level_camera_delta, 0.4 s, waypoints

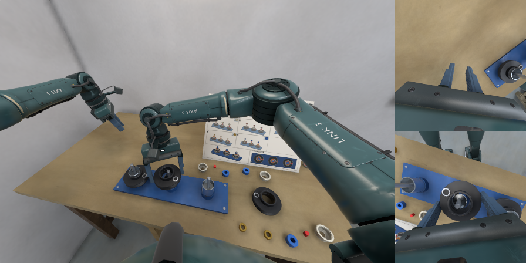R -104 394 266, 9 96 -27, -95 0 -33, 91. L -345 345 481, 24 96 13, 47 0 -88, 28. Base. Camera 491, 0 61 79, 100 0 0

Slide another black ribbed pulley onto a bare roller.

R504501506500500500490 B500500500
